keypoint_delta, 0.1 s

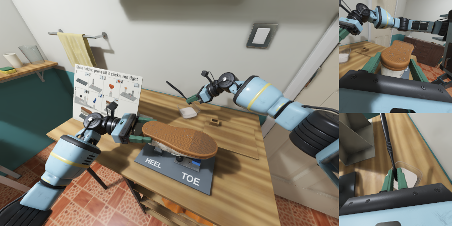R 107 358 542, -69 64 34, 47 3 88, 12. L -66 326 295, 99 1 -14, -14 2 -99, 76. Base. Camera 466, 0 64 77, 100 0 0

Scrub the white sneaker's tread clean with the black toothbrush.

R506518512503499506490497486 L500500500502500510499500491 B500500500
